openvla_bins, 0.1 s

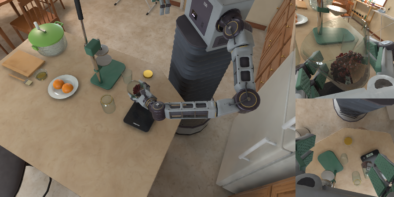R 65 -481 1013, 0 54 84, 32 80 -51, 112. L -62 -53 1117, -51 -51 70, 64 -77 -9, 84. Camera 1056, 0 -54 -84

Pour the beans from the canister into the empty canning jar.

128 128 128 128 128 128 255 110 121 131 135 132 116 156
